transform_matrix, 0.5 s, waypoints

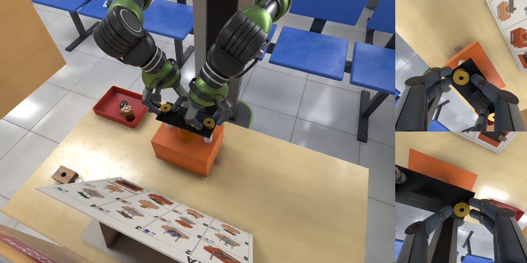R 500 -29 189, 2 -3 -100, 30 -95 3, 28, tips 0 -23 145, 12 22 146, -12 22 146. L 518 96 190, -3 2 -100, 64 -77 -4, 35, tips 0 27 145, 12 -25 146, -12 -25 146. Base. Camera 888 181 693, -54 -17 -82, -28 96 -2
right matrix: 0.954 0.300 0.017 0.500 0.300 -0.954 -0.025 -0.029 0.009 0.029 -1.000 0.189; gripper: 0.028; thumb: 0.000 -0.023 0.145; index: 0.012 0.022 0.146; middle: -0.012 0.022 0.146
left matrix: 0.768 0.640 -0.030 0.518 0.640 -0.768 0.022 0.096 -0.009 -0.037 -0.999 0.190; gripper: 0.035; thumb: 0.000 0.027 0.145; index: 0.012 -0.025 0.146; middle: -0.012 -0.025 0.146
base: 0.000 0.000 0.000

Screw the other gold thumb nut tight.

right matrix: 0.736 0.677 0.011 0.500 0.677 -0.735 -0.015 -0.029 -0.002 0.019 -1.000 0.189; gripper: 0.034; thumb: 0.000 -0.025 0.146; index: 0.012 0.024 0.146; middle: -0.012 0.025 0.147
left matrix: 0.426 0.905 -0.012 0.520 0.905 -0.426 0.009 0.095 0.003 -0.015 -1.000 0.191; thumb: 0.000 0.026 0.145; middle: -0.012 -0.024 0.146
